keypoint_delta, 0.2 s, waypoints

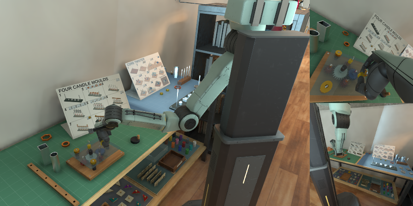R -235 722 900, 0 100 1, -51 -1 86, 4, tips 22 39 128, 25 69 131, 8 54 76, -14 52 68. Base. Camera 821, 1 47 88, 100 -3 0

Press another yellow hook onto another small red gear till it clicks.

R489510476496500503501501495t501508497i501491496m500500500r500500500
